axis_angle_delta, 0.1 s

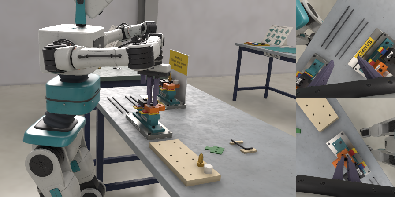R 379 -18 126, 0 0 -100, -96 29 0, 12. L 330 281 152, 0 0 -100, 30 95 0, 87. Base. Camera 455 -1417 546, -6 96 -28, 100 8 5

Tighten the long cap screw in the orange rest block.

right position: 0.0 0.0 0.0; rotation: 0.00 0.00 -1.00 18.8; gripper: 0.0
base: 0.0 0.0 0.0
